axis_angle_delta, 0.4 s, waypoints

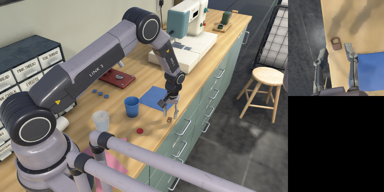R 477 -138 38, -1 1 -100, -21 98 1, 34. Camera -144 -407 684, 65 42 -63, 54 -84 0

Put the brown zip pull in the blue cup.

position: 0.0 0.1 -2.2; gripper: 1.6
